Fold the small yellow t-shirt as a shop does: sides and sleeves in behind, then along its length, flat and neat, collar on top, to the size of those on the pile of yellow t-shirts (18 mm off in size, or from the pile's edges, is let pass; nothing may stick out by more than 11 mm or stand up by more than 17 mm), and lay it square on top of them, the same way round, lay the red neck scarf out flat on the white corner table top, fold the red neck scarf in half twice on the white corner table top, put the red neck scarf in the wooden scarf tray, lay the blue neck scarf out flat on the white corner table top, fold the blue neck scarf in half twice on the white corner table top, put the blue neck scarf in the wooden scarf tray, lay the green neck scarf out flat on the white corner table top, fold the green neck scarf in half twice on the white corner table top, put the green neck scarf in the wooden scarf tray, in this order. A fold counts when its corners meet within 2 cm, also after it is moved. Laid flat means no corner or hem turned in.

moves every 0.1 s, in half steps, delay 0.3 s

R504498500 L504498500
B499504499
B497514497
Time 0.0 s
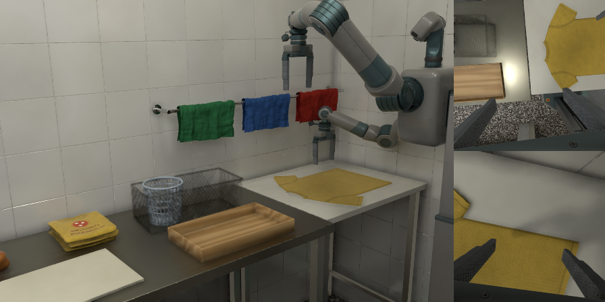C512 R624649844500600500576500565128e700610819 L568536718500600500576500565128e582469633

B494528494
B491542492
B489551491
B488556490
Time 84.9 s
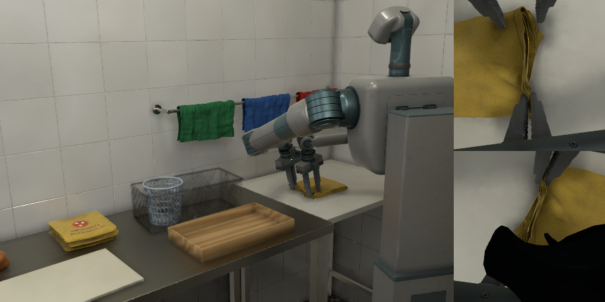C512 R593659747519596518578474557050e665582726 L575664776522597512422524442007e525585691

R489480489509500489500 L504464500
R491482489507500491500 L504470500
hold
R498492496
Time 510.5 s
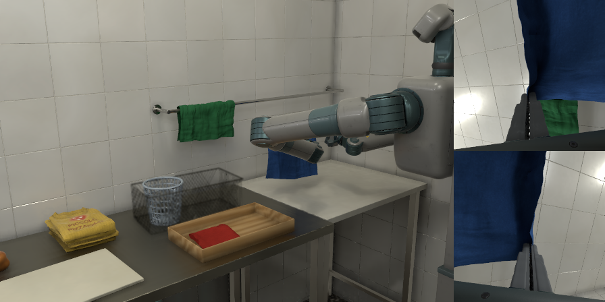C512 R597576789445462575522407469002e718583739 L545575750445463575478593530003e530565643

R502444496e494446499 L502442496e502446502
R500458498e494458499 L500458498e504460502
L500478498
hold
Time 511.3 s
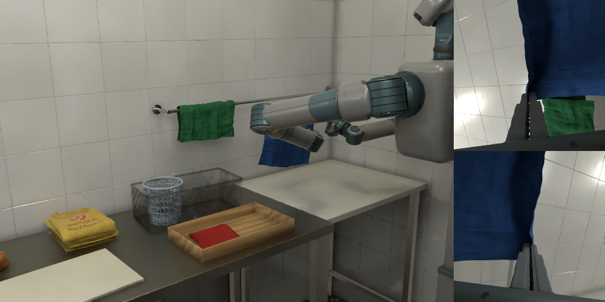C512 R597565789445462575522407469002e718571739 L545563750445463575478593530003e530553642

hold
R505498494498500498500 L503498494498500498500
R509498489494500497500 L509498489494500497500
R517498485489500493500 L515498483489500493500
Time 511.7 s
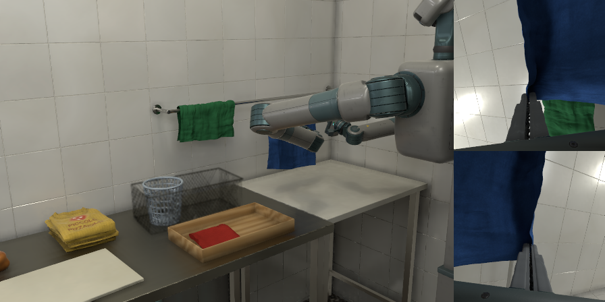C512 R597565789445462575522407469002e718571739 L545563750445463575478593530003e530553642

R522498480485500489500 L520498478487500489500
R530498473481500486500 L530500471483500485500
R534498469479500484500 L535502467479500484500
R537498465476500482500 L537502465474500482500e492480497
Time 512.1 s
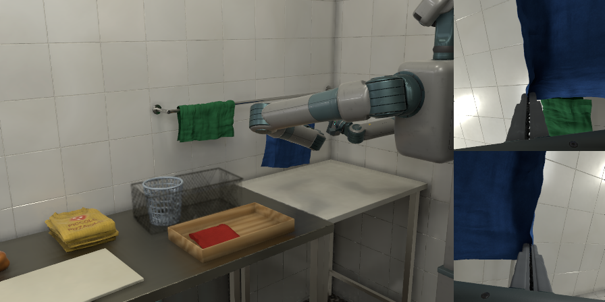C512 R599565787444466576520406473002e719570739 L547563749444467576480594526003e530552642

R539498465474500480500 L537502463474500482500e492476499
R539498465474500480500 L537500463474500482500
R539498465474500480500e535454509 L539502463474500482500
R539498465474500482500e531450509 L537504465476500482500
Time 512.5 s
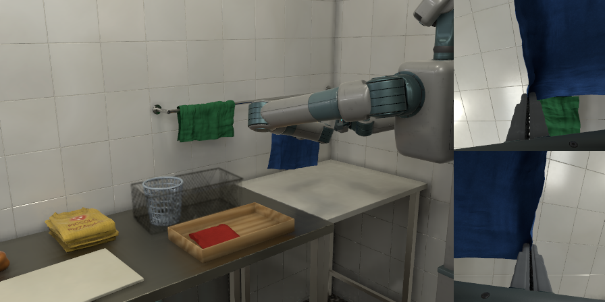C512 R604565783442481579511402485002e726566740 L552564744442482579489598515003e528551641

R537500465476500482500e529454508 L535502467476500482500
R532500469479500484500 L532502469481500484500
R526500474483500485500 L528500472483500487500
R520500478485500489500 L520500478487500491500
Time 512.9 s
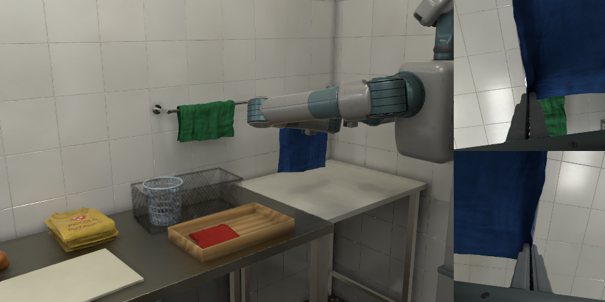C512 R611565778441499581501400499002e733559741 L558565739441499581499600501003e527547641

R515498483489500493500 L515500483489500493500
R509498489494500495500 L507500489
R505498494
hold
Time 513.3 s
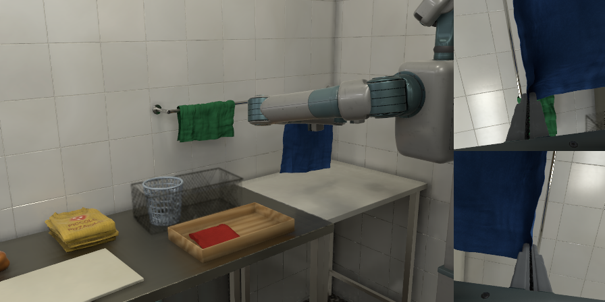C512 R615565774441511580493401509002e736554742 L562565735441511580506599491003e528546642

hold
hold
hold
hold
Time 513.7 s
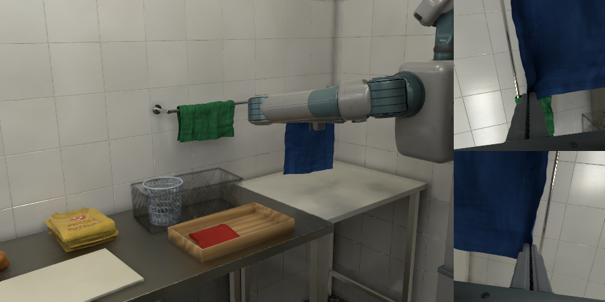C512 R616565773441514580491401511002e737552742 L563565734441514580508599489003e528545642

R498498496
L498498496
hold
hold
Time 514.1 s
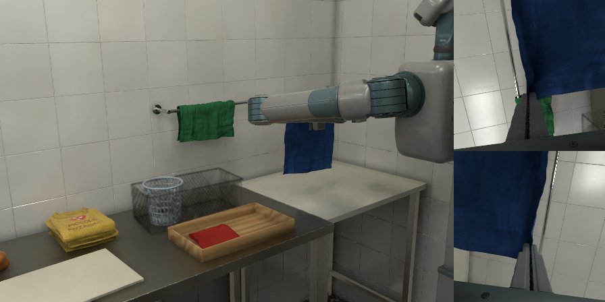C512 R616565773441514580491401511002e737552742 L563565734441514580508599489003e528546642

hold
hold
hold
hold
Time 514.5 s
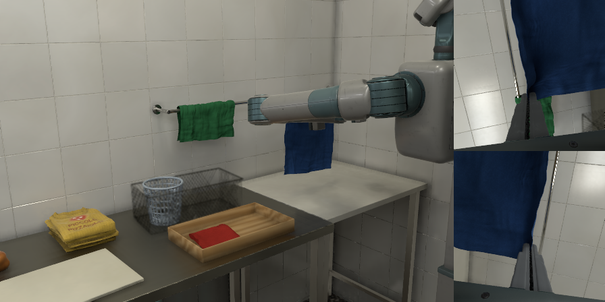C512 R616565773441514580491401511002e737552742 L563565734441513580508599489003e528546642

hold
hold
hold
hold
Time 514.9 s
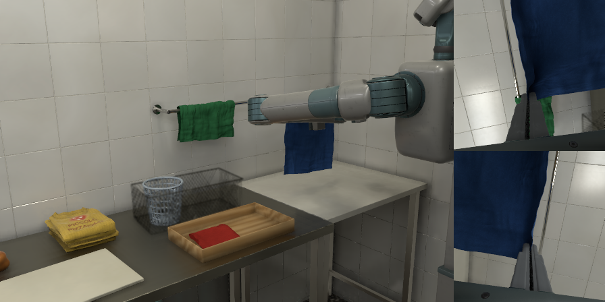C512 R616565773441514580492401511002e737552742 L563565734441513580508599489003e528546642

hold
hold
R496500504498500500500 L496500502498500498500
R491504511496500498500 L493506509496500496500
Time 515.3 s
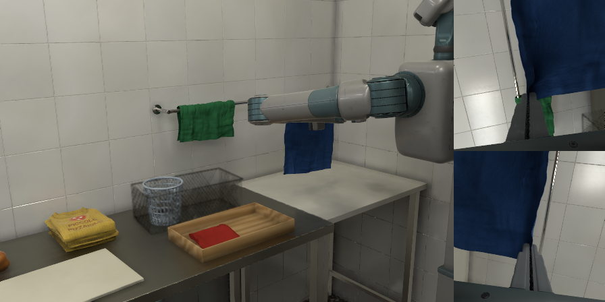C512 R616565773441514580491401511002e737552742 L563565734441513580508599489003e528546642

R486510523494500495500 L488512519494500495500
R481516532489500493500 L482518528491500493500
R473524542487500491500 L475524538487500491500
R470528549485500489500 L470528545485500489500e498492500
R466532555483500487500 L468530549483500487500e500488504
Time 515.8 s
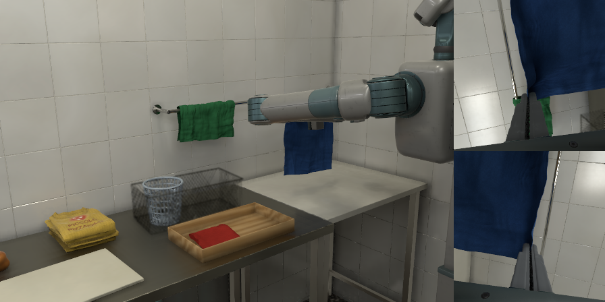C512 R614567776442516579490401513002e736552742 L562567737442517579510599487003e528545642

R467532557483500485500 L466530551483500487500
R467532559483500485500e459476511 L468532553483500485500
R467532557483500487500e459474511 L468532551483500485500
R468528555483500487500 L470530549485502487500
